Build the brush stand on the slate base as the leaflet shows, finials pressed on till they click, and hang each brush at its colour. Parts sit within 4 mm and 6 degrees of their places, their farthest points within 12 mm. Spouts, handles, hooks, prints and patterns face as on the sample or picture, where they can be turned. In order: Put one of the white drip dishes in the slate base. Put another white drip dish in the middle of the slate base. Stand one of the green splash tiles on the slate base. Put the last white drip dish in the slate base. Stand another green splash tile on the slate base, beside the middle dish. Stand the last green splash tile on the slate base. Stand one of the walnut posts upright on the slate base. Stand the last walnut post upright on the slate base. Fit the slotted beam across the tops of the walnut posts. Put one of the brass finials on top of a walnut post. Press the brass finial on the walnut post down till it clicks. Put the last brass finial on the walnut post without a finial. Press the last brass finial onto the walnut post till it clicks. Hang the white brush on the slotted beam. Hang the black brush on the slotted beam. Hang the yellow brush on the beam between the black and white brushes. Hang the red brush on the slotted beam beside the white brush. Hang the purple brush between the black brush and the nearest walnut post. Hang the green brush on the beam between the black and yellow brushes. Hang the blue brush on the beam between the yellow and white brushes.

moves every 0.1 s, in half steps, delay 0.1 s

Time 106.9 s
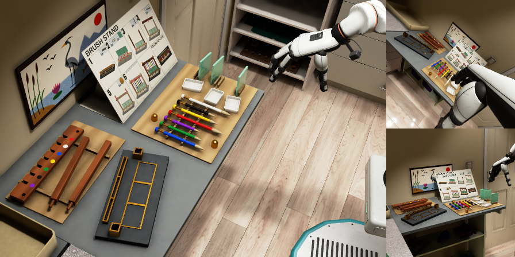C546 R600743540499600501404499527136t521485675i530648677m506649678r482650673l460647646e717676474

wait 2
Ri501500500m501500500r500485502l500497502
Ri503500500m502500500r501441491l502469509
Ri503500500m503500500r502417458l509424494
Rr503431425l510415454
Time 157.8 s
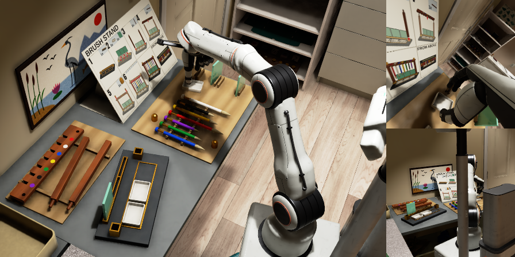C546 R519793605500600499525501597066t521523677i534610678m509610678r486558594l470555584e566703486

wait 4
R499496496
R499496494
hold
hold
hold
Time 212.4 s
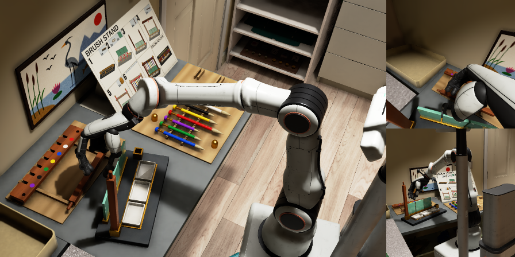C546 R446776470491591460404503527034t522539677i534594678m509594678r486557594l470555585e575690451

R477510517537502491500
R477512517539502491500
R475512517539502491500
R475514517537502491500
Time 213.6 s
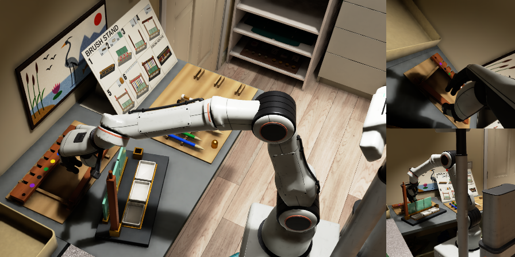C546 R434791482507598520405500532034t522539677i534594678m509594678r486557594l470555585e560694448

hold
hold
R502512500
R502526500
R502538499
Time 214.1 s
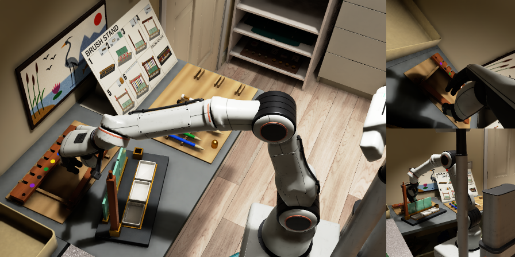C546 R434792482507598520405500532034t522539677i534594678m509594678r486557594l470555585e559694448

R502542499
R502538499
R502526499
R502510500
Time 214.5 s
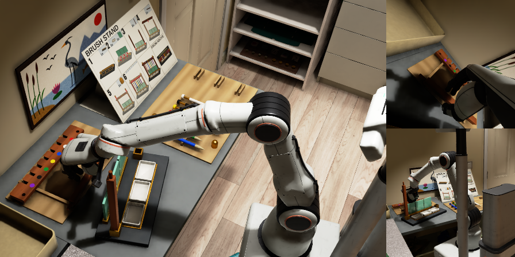C546 R434801482507598520405501532034t522539677i534594678m509594678r486557594l470555585e556696449

hold
R502498500
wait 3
Rt500505500i500494500m500494500
hold
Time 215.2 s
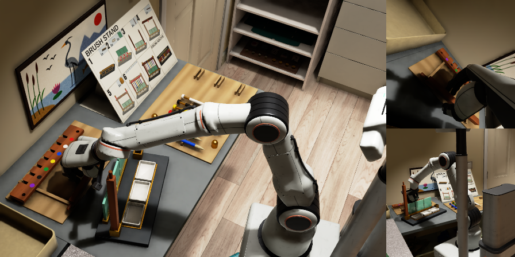C546 R434803482507598520405500532034t522539677i534594678m509594678r486557594l470555585e556696449

Rt500505500i500494500m500494500
Rt500505500i500493500m500494500
Ri500493500m500494500
Rt500504500i499493499m500493499
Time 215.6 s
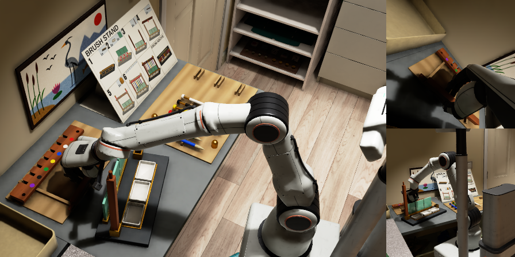C546 R434803482507598520405500532020t522545677i534586679m509587679r486557594l470555585e556696449

Rt500505498m500497498
Rt501518494i498492497m499493496r500500497l500501497
Rt503529489i497487495m499488494r500500496l501500496
Rt503532488i497485494m499486493r500500496l501501496
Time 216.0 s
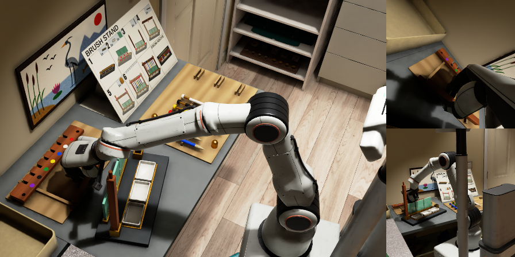C546 R434803482507598520405500532016t521546676i534582679m509584678r486557593l470556584e555696449

R504488501r500500496l501501496
R504472501500502502500t503530489i497484494r500500496
R505448503496502501500r500501496l500501497
R510424509489500501500r500501496l500501497
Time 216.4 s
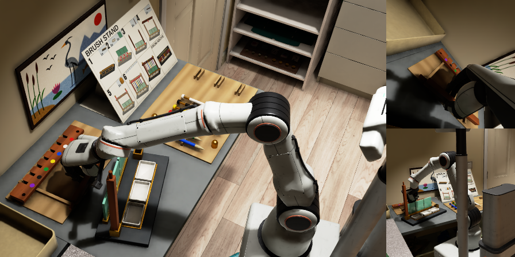C546 R434800482507598519405500533014t521548676i533582678m509583678r486557587l470557579e557695449

R518412519481500503500
R528416528470502503500t504530489r500501496l500501497
R533426533462502503500
R535428533460500505500r499501497l500501497
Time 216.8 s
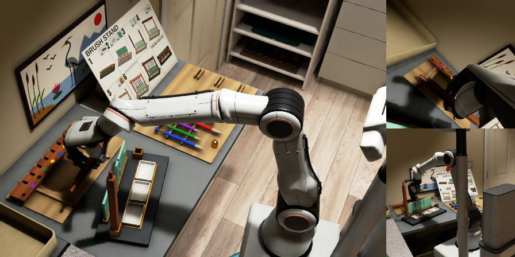C546 R438784485505600506406502533014t521548676i533582678m509583678r486558583l469558575e565692450

R535430533459500506500
R535432533459502506500r499502498l500501499
R537434534460502505500
R535434533460500505500
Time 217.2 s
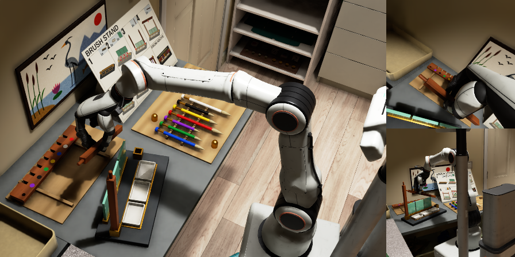C546 R445769490500597477406508532014t521548676i533582678m509583678r486559580l469559572e570691454

R535436533460500505500
R535438533460502505500
R536438531460502505500
R537442532460500505500
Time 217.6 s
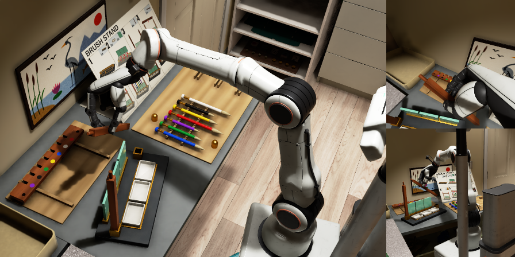C546 R452755496495586450405512530014t521548676i533582678m509583678r485560579l469560572e570692460

R537448532460500505500
R536454531458500504500
R536468531458500502500
R536486531460500503500
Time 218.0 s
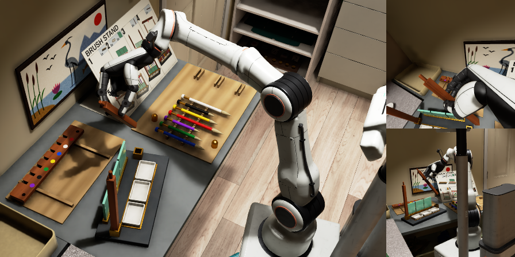C546 R460742501492568427405516526014t521548676i533582678m509583678r485560579l469560572e569694467

R531514524464500505500
R522548518468500504500
R512562509477500501500
R504550501
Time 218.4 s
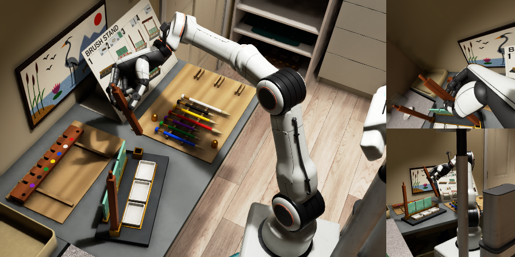C546 R466744506489546412404519522014t521548676i533582678m509583678r485560579l469560572e567698475

R501526496
hold
R502502499
hold
